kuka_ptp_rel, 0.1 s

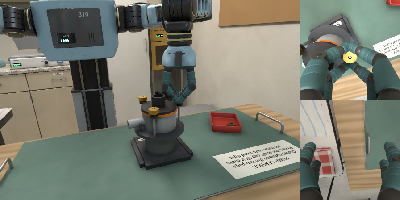R joints 111 54 -101 103 -77 93 138, 471 -234 243, 0 0 -100, 0 100 0, 112, tips 19 -66 131, 19 66 131, -19 66 131, -19 -66 131. L joints 98 60 -101 97 -86 86 107, 494 300 157, 0 0 -100, 34 94 0, 0, tips 19 3 129, 19 -4 130, -19 -4 130, -19 4 131. Torso joints 744. Base. Camera 966 146 322, -93 15 -33, 17 98 -4

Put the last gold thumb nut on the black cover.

L: PTP_REL {A1 -0.33, A2 -0.02, A3 0.44, A4 0.32, A5 -0.66, A6 0.22, A7 -11.34}
